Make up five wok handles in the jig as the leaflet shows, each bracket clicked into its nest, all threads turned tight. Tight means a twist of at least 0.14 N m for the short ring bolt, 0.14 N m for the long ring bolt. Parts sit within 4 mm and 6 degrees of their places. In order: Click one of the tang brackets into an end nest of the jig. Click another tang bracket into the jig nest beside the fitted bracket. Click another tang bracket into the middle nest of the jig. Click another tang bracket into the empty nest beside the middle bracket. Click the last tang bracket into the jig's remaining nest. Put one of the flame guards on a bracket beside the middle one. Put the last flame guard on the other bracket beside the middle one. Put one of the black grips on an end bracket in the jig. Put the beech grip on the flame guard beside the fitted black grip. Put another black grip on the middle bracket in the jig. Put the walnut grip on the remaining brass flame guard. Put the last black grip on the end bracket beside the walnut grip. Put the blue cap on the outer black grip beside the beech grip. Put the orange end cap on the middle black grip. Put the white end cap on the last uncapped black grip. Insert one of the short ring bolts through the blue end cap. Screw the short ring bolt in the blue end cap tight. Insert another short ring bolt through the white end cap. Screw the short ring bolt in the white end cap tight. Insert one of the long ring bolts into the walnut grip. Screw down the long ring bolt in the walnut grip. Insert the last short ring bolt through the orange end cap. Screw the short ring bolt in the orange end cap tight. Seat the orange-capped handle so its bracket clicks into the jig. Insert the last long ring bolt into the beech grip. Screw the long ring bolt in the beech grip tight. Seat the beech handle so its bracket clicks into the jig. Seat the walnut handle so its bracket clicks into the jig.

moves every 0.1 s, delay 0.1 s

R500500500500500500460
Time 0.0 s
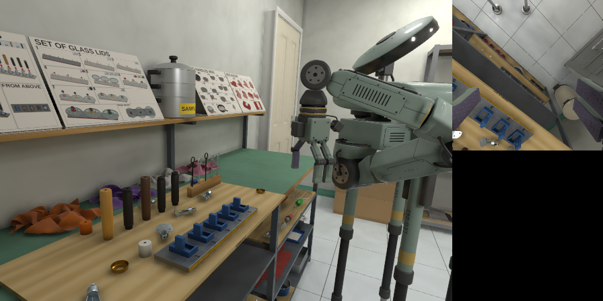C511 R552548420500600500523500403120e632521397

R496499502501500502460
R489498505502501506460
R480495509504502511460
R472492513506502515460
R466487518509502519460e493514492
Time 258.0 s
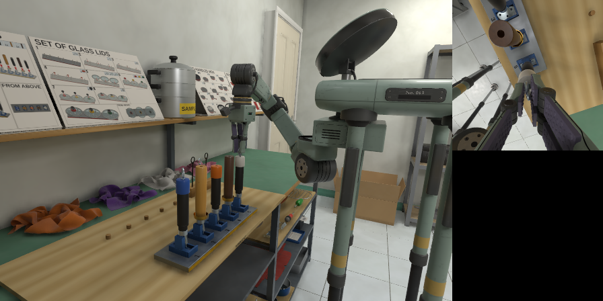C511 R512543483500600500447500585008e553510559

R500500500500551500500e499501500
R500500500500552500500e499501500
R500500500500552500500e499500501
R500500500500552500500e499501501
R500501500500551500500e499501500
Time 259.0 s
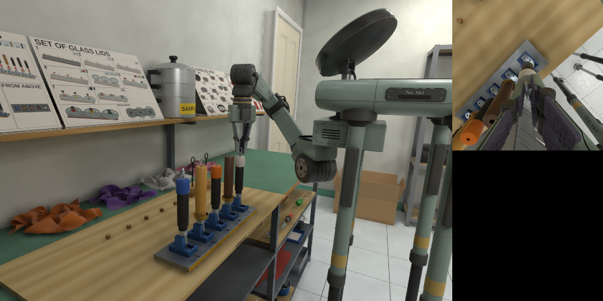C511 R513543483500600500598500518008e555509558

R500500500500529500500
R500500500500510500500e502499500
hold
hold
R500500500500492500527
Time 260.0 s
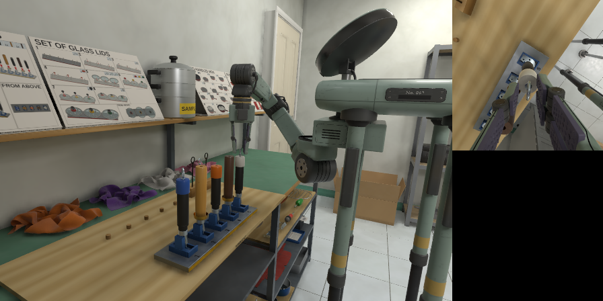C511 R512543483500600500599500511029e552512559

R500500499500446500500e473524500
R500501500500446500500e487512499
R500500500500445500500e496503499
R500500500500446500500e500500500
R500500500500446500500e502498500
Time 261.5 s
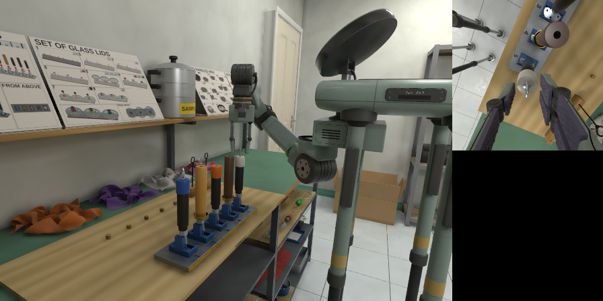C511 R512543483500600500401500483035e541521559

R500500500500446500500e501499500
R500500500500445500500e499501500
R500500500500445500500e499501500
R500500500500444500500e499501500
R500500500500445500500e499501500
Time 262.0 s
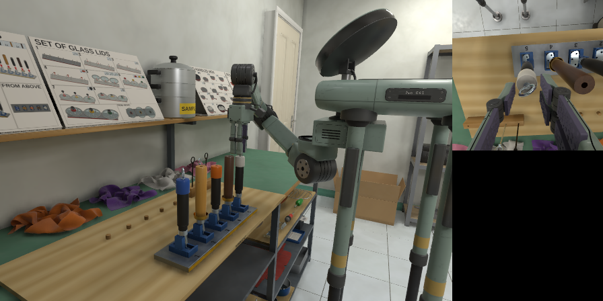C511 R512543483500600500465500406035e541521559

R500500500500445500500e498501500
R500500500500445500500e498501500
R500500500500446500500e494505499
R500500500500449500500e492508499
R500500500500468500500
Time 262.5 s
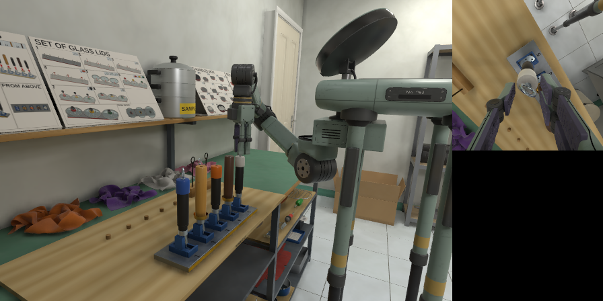C511 R513543483500600500563500422035e538523559

R500500500
hold
hold
R500500500500500500474
hold
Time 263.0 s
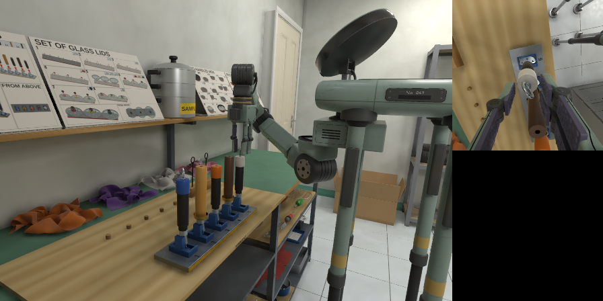C511 R512543483500600500576500435035e537525559

hold
hold
hold
hold
hold
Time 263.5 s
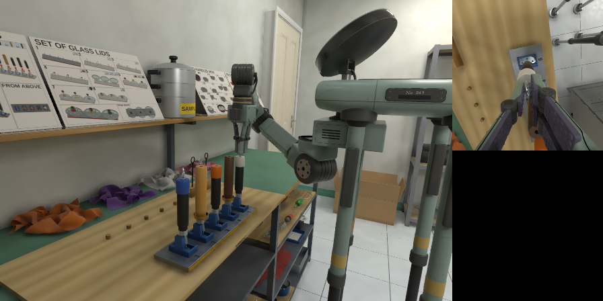C511 R512543483500600500576500435009e537525559

hold
R500500500500512500500e511490502
R500500500500533500500
R500500500500547500500e536469501
R500500500500551500500
R500500500500550500500e522482498
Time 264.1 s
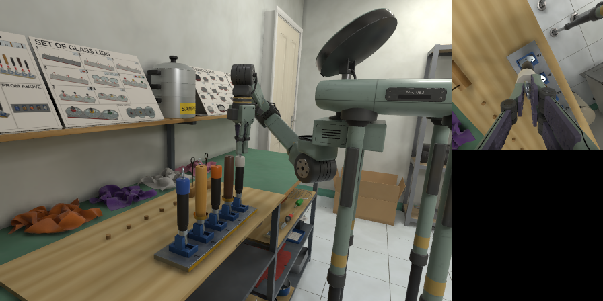C511 R512543483500600500542500409009e546516559

R500500500500550500500e508494500
R500500500500551500500e505497501
R500500500500551500500e503498500
R500500500500551500500e500501501
R500500500500550500500e499502501
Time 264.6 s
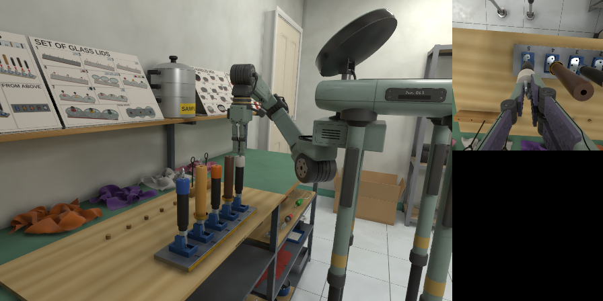C511 R512543483500600500441500420009e553510559

R500500500500550500500e499501501
R500500500500551500500e499501501
R500500500500552500500e499501500
R500500500500551500500e499501500
R500500499500552501500e499501500
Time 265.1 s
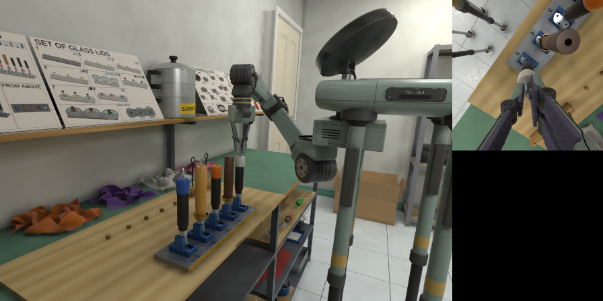C511 R512543483500600500400500493009e553511559

R500500499500551501500e499501500
R500500500500550500500e499501500
R500500501500551500500e499501500
R500500500500551500500e499501500
R500500500500551500500e503497499
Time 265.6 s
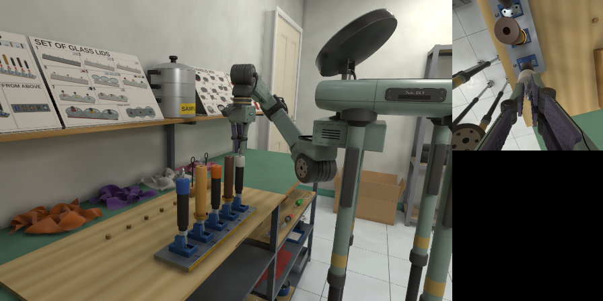C511 R512543483500600500439500579009e552511559

R500500500500552500500e504496499
R500500500500552500500e502499500
R500500500500552500500e500500500
R500500500500552500500e499501500
R500500500500551500500e499501500
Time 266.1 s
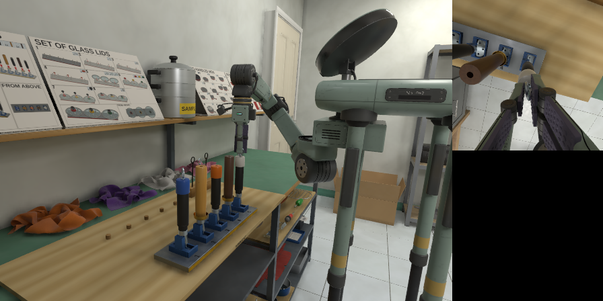C511 R512543483500600500531500595009e553510559

R500500500500551500500e499501500
R500500500500551500500e499500500
R500500500500552500500e505495499
R500500500500552500500e519483495
R500500499500550500500e522481494
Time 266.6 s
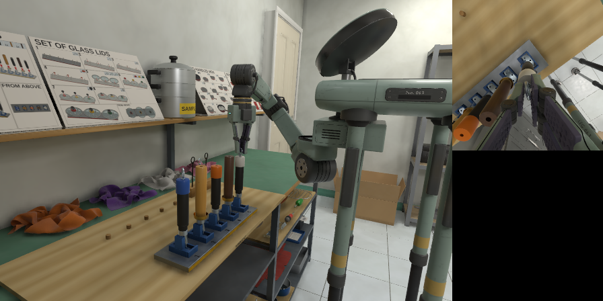C511 R512543483500600500596500527009e554510559

R500500500500540500500e512490496
R499500500500518500500
hold
R500500500
R500500500500500500500
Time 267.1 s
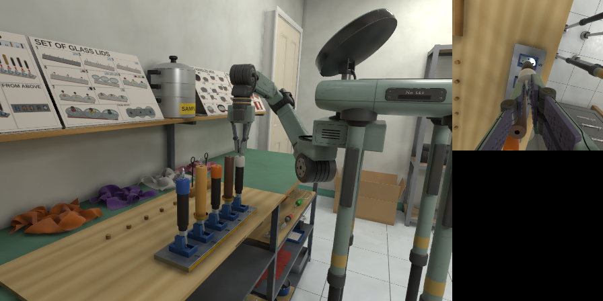C511 R512543483500600500596500473009e560504556

R500500500500496500526
R500500500500489500500
R500500500500479500500e484515506
R500500500500469500500
R500500500500460500500
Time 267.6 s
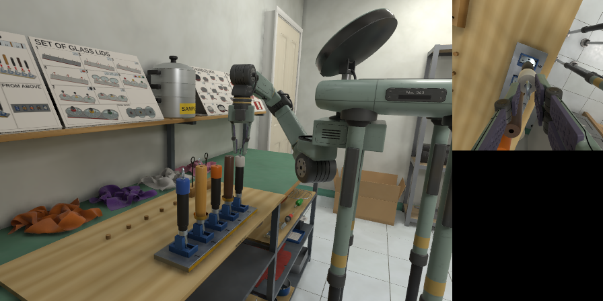C511 R513543483500600500599500490025e556508558

R500500500500451500500e463532504
R500501500500447500500e465530501
R500501500500446500500e481516499
R500500500500446500500e494504499
R500500500500445500500e499500499
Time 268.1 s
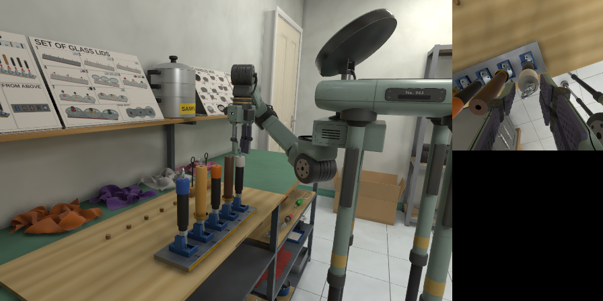C511 R512544483500600500570500572035e541521560

R500500500500445500500e499500499
R500500500500444500500e498501499
R500500500500446500500e503497500
R500500500500446500500e504496500
R500500500500445500500e502498500
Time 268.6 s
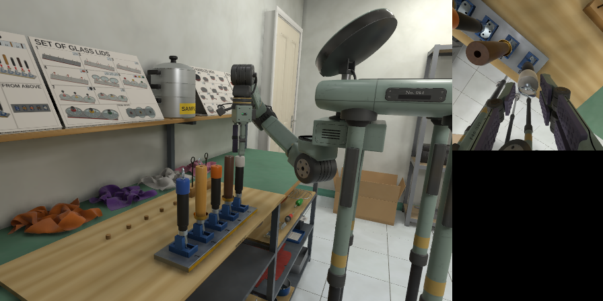C511 R512544483500600500473500596034e541521560

R500500500500445500500e499501500
R500500500500445500500e499501500
R500500500500445500500e499501500
R500500500500445500500e499501500
R500500500500445500500e499502501
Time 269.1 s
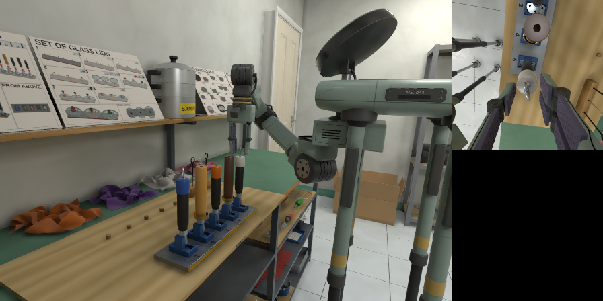C511 R512544483500600500403500525034e541521559

R500500500500445500500e501500501
R500500500500445500500e503497500
R500500500500446500500e502498500
R500500500500445500500e500500500
R500500500500444500500e499501500
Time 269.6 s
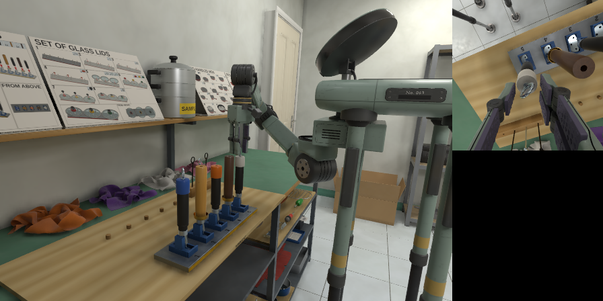C511 R512544483500600500429500429034e541521560

R500500500500445500500e499501500
R500500500500446500500e499501500
R500500500500446500500e499501500
R500500500500445500500e496503499
R500500500500445500500e485513497
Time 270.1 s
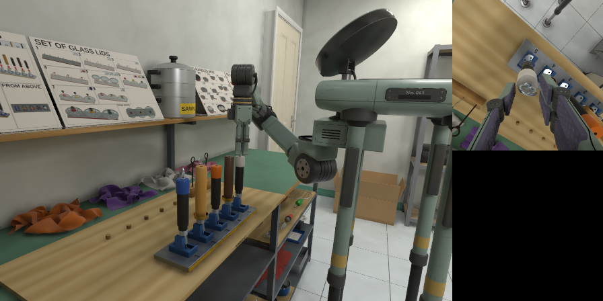C511 R512544483500600500526500404034e540522560

R500500500500456500500e483515497
R500500500500480500500
hold
hold
hold
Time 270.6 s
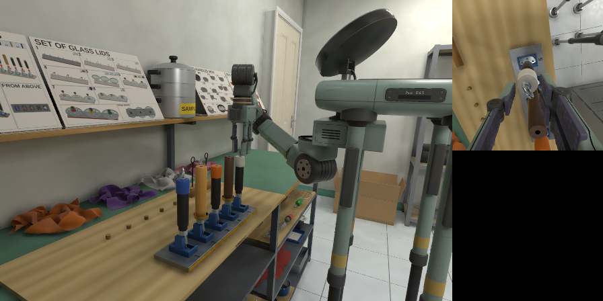C511 R513543483500600500576500435035e535526559

R499500500500500500474
hold
R500500500
hold
hold
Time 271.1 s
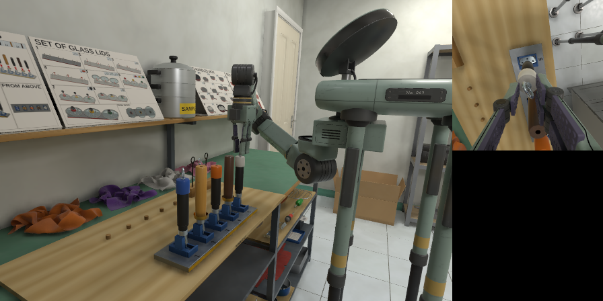C511 R512543483500600500576500435019e535526559

hold
hold
hold
R500500500500512500500
R500500500500532500500e525478504
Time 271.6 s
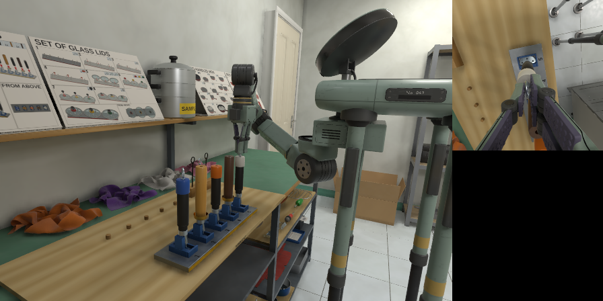C511 R512543483500600500574500433007e535526559

R500500500500546500500
R500500500500550500500e537468500
R500500500500552500500e532472498
R500500500500552500500e517486498
R500500500500552500500e504498500
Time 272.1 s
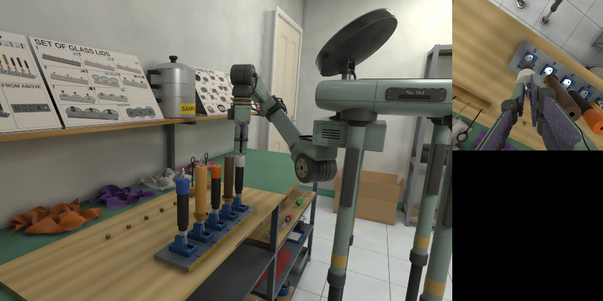C511 R512544483500600500495500400007e551512559

R500500500499550500500e499502501
R500500500500552500500e499502502
R500500500500552500500e499501500
R500500500500551500500e504497499
R500500500500551500500e505496499
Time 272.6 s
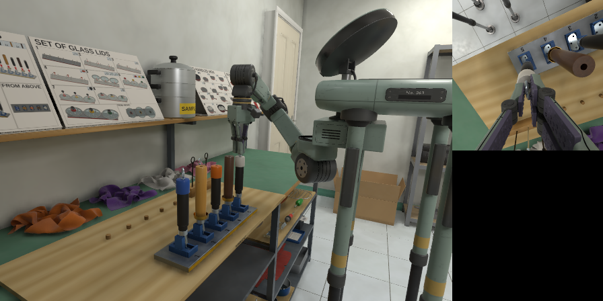C511 R512544483500600500415500448007e552511559

R500500500500551500500e502498500
R500500500500551500500e500500500
R500500500500551500500e499501500
R500500499500552500500e499501500
R500500499500551500500e499501500
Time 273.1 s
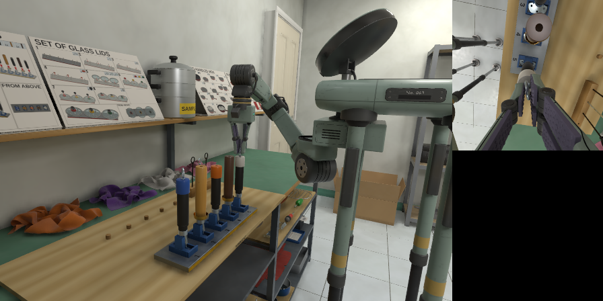C511 R513544483500600500409500541007e553510559

R500500500500551500500e499501500
R500500500500552500500e499501501
R500500500500551500500e498501500
R500500500500552500500e498501500
R500500500500551500500e499501500
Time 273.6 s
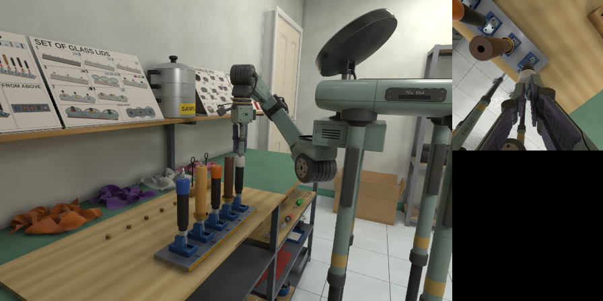C511 R512544483500600500483500599007e553511559

R500500500500551500500e499501500
R500500500500551500500e501499499
R500500500500552500500e503497499
R500500500500552500500e502498499
R500500500500551500500e500499499
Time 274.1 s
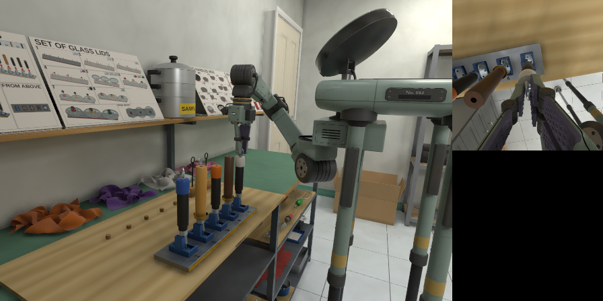C511 R513544483500600500572500570007e553511559

R500500500500552500500e508492497
R500500500500551500500e512489496
R500500500500551500500e516486495
R499500500500539500500e513489495
R500500500500519500500
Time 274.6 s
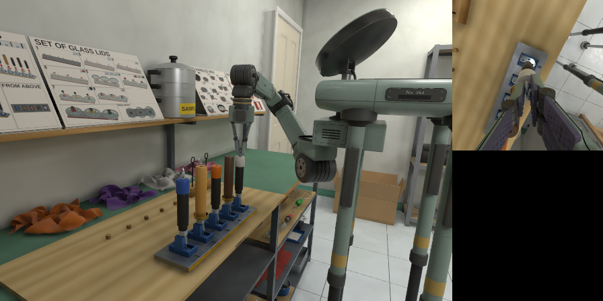C511 R512544483500600500598500481007e558506557

R500500500
hold
R500500500500500500500
R500500500500496500527
R500500500500488500500
R500500500500479500500
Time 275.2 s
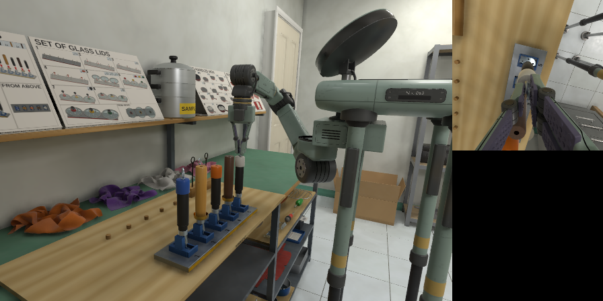C511 R513544483500600500597500475008e560505557

R500500500500469500500e476520506
R500500500500460500500
R499501500500452500500e463531504
R499501500500447500500e466528500
R500500500500446500500e482515499
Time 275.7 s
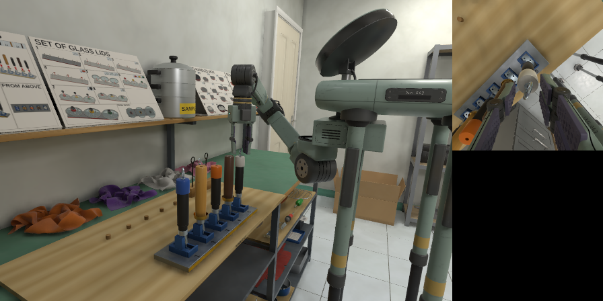C511 R512544483500600500592500539034e546517560

R501500500500445500500e494505499
R501500500501445500500e498501499
R500500500501444500500e498500499
R499500500500446500500e499500500
R500500500500445500500e504497501
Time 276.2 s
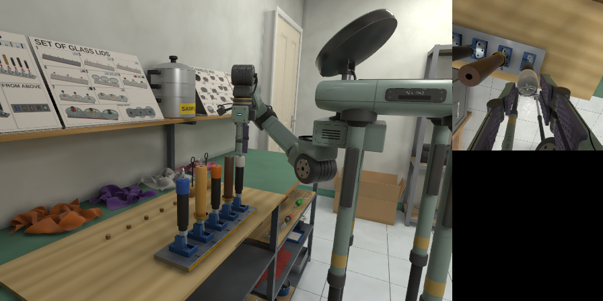C511 R512544483500600500514500599034e541521560

R500500500500444500500e504497500
R500500500500445500500e501499500
R500500500500444500500e499501500
R500500500500445500500e499501500
R500500500500446500500e499501500
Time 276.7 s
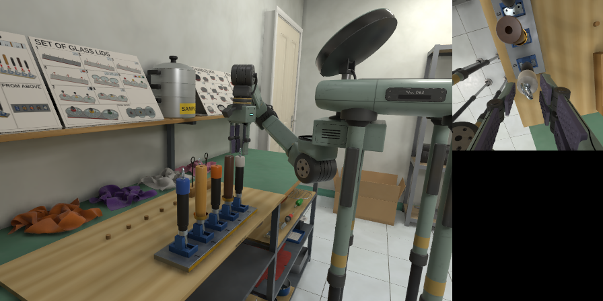C511 R512544483500600500421500561034e541521560

R500500500500445500500e499501500
R500500500500444500500e499501500
R500500500500445500500e499501500
R500500500500446500500e500499499
R500500500500444500500e503497500
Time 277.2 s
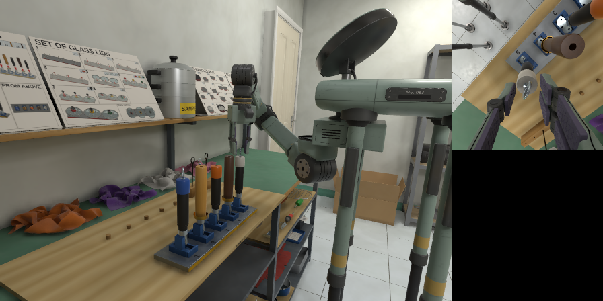C511 R512544483500600500407500464034e540522560

R500500500500445500500e502497499
R500500500500446500500e500500500
R500500500500445500500e499501500
R500500500500446500500e499501499
R500500500500445500500e499501499
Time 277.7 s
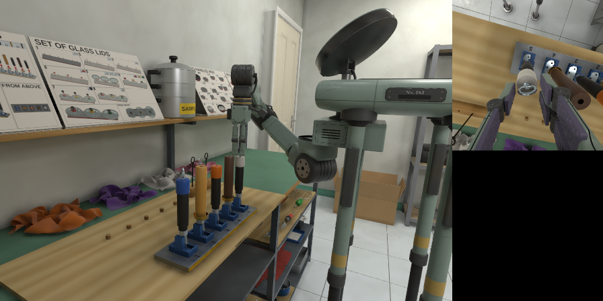C511 R512544483500600500485500401034e541521560

R500500500500445500500e496502499
R500500500500445500500e489508498
R500500500500458500500e492506498
R500500500500480500500
hold
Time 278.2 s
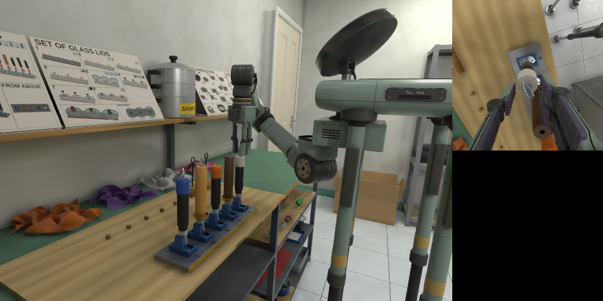C511 R512544483500600500573500432034e538524559

hold
R500500500500500500500
R500500500500500500474
hold
hold
hold
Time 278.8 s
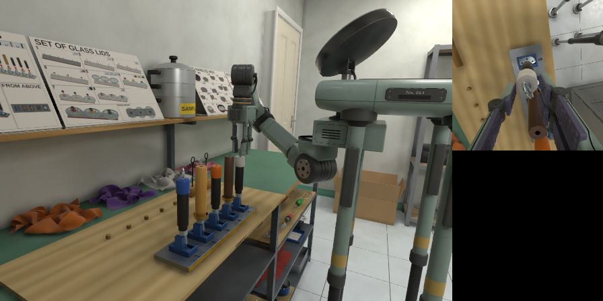C511 R513544483500600500576500435029e538524559

hold
hold
hold
hold
R500500500500511500500
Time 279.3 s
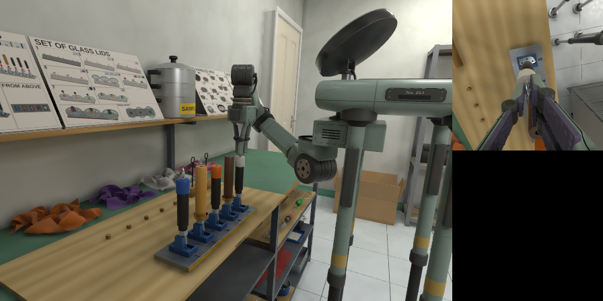C511 R512544483500600500576500435007e538524559

R500500500500532500500e525478502
R500500500500547500500
R500500500500551500500
R500500500500551500500e523481498
R500500501500551500500e509493499
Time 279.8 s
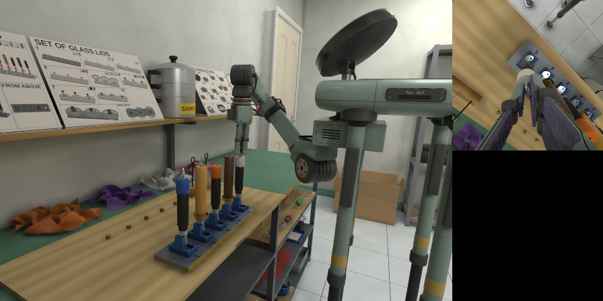C511 R512544483500600500515500401007e550513559

R500500500500551500500e501500501
R500500500500552500500e499502501
R500500500500551500500e499502501
R500500500500551500500e501500501
R500500500500551500500e503497500
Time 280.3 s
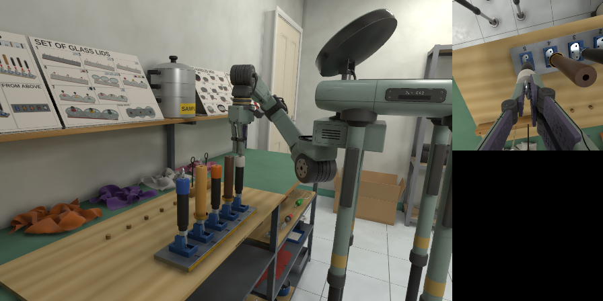C511 R512544483500600500420500440007e552511559

R500500500500550500500e503498500
R500500500500550500500e500500500
R500500499500551500500e499501500
R500500499500552500500e499501500
R500500500500552500500e499501500
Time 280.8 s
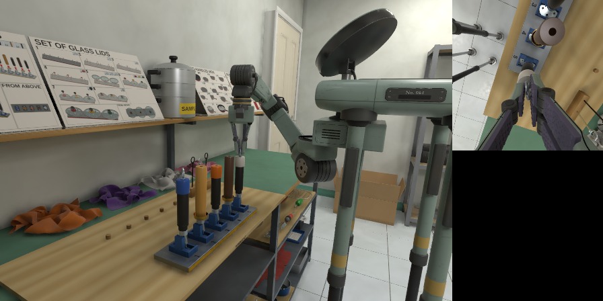C511 R512544483500600500403500523007e553511559

R500500500500551500500e499501501
R500500500500551500500e499501500
R500500500500551500500e499501500
R500500500500551500500e499501500
R500500500500551500500e499501500
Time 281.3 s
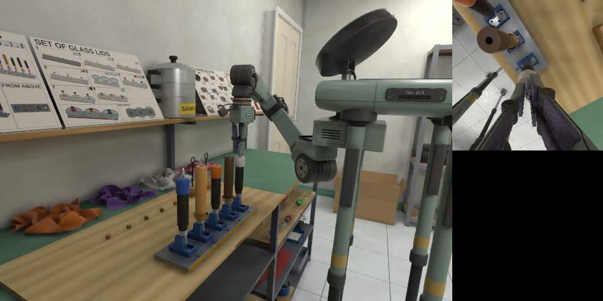C511 R512544483500600500464500593007e553511559

R500500500500551500500e498501500
R500500500500552500500e503497499
R500500500500552500500e504496499
R500500500500551500500e501499499
R500500500500551500500e499501500
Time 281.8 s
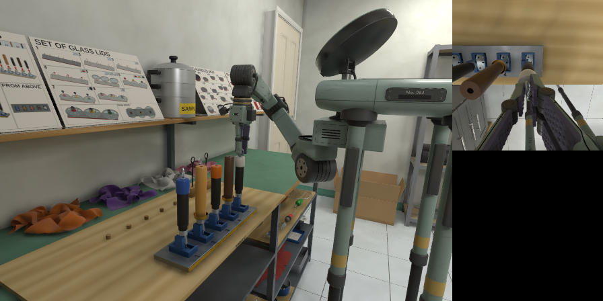C511 R513544483500600500557500582007e553511559

R500500500500551500500e498501500
R500500500500552500500e505495498
R500500500500552500500e520482494
R500500499500551500500e522481493
R500500500500539500500e510491496
